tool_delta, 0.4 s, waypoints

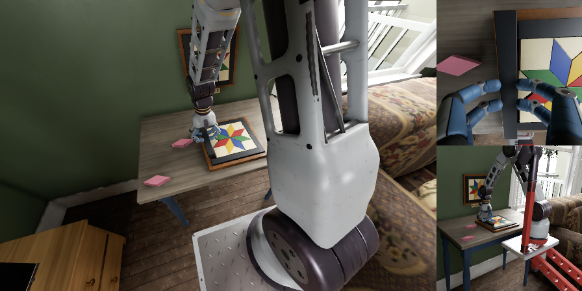R -57 488 457, 0 100 0, 96 0 29, 21, tips 18 -20 130, 18 18 130, -18 18 130, -18 -19 130. Camera 541, 0 76 64, 100 0 0

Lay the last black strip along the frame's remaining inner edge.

R506500512501501500485t501511494i500481489m499482490r500520489
